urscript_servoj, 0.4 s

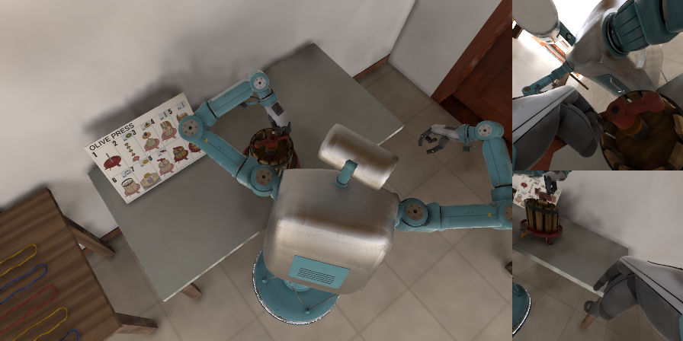R joints 113 81 -81 104 127 -77 -20, 461 -321 946, -26 22 -94, 64 77 0, 14, tips 15 26 124, 15 67 125, 6 44 74. L joints 118 73 -77 119 146 -89 -62, 354 233 986, -7 -12 -99, 47 87 -14, 0, tips 21 -43 81, 18 -44 123, 6 -43 74. Torso joints 146. Base. Camera -347 159 2107, 42 10 -90, 25 -97 1
servoj([1.9678, 1.4152, -1.4134, 1.8118, 2.2104, -1.3489, -0.3432]) # right
rq_move(218) # right
set_thumb([0.015, 0.026, 0.124]) # right
set_index([0.015, 0.067, 0.125]) # right
set_middle([0.006, 0.044, 0.074]) # right
servoj([2.0564, 1.2685, -1.3477, 2.0776, 2.5468, -1.5576, -1.0833]) # left
rq_move(255) # left
set_thumb([0.021, -0.043, 0.081]) # left
set_index([0.018, -0.044, 0.123]) # left
set_middle([0.006, -0.043, 0.074]) # left
set_torso([0.146])
set_base([0.000, 0.000, 0.0000])

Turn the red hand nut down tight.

servoj([1.9675, 1.4155, -1.4134, 1.8124, 2.2106, -1.3477, -0.3433]) # right
rq_move(217) # right
set_thumb([0.016, 0.027, 0.124]) # right
set_middle([0.006, 0.044, 0.075]) # right
servoj([2.0585, 1.4195, -1.2850, 2.2917, 2.6148, -1.5107, -1.0227]) # left
set_thumb([0.021, -0.043, 0.080]) # left
set_index([0.017, -0.047, 0.124]) # left
set_base([0.000, 0.000, 0.0002])
